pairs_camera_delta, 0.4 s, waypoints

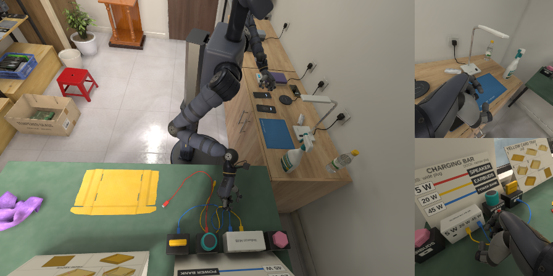R 124 304 827, 44 85 28, -70 52 -49, 15, tips 17 25 106, 17 68 108, 6 43 74, -10 40 66, -21 39 59. L 380 -312 1216, -34 94 7, -93 -35 10, 13, tips 18 -27 106, 17 -67 108, 6 -44 74, -10 -40 66, -21 -39 60. Base. Camera 917, 13 -57 -81

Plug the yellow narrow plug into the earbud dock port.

R: position x=-22 y=-25 z=+17 rotation rx=+2.5 ry=-13.7 rz=-22.1 grip=-1 middle middle_x=+0 middle_y=+0 middle_z=+0 ring ring_x=+0 ring_y=+0 ring_z=-1 little little_x=+0 little_y=+0 little_z=+0 | L: position x=+0 y=+0 z=+0 grip=-1 thumb thumb_x=+0 thumb_y=+0 thumb_z=+0 index index_x=+0 index_y=+0 index_z=+0 middle middle_x=+0 middle_y=+0 middle_z=+0 ring ring_x=+0 ring_y=+0 ring_z=-1 little little_x=+0 little_y=+0 little_z=-1 | base forward=+0 left=+0 turn_left=+0.0
